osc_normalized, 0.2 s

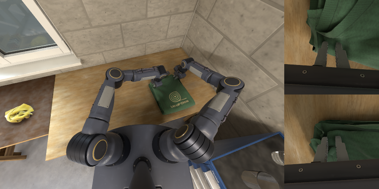R 623 -332 827, 21 8 -97, -91 -34 -23, 15. L 550 -132 827, 22 8 -97, -91 -33 -23, 15. Base. Head -2 61. Camera 39 -5 1579, 48 -2 -88, -4 -100 0

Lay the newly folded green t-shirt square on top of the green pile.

[0.022, 0.008, 0.004, -0.045, 0.134, 0.000, 0.48, 0.022, 0.007, 0.004, -0.045, 0.115, 0.000, 0.49, 0.000, 0.000, 0.000, 0.000, 0.000]
